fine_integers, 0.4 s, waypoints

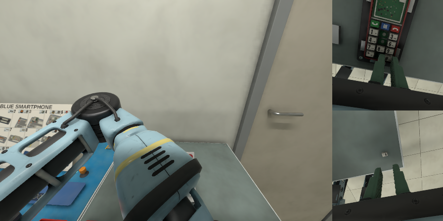R 383 -231 90, 0 0 -100, 33 -94 0, 22. L 303 5 39, 10 3 -99, 33 -95 0, 13. Base. Head 22 22. Camera 232 35 438, 86 35 -38, 37 -93 0
38323,-23065,8984,-30957,-5294,34,2165,30301,511,3856,-30778,-5174,-1591,1264,0,0,0,3831,3847

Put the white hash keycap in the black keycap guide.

38308,-23041,8972,-30957,-5295,35,2164,30304,511,3958,-30775,-5176,-1588,2764,-5,-26,3,3831,3847
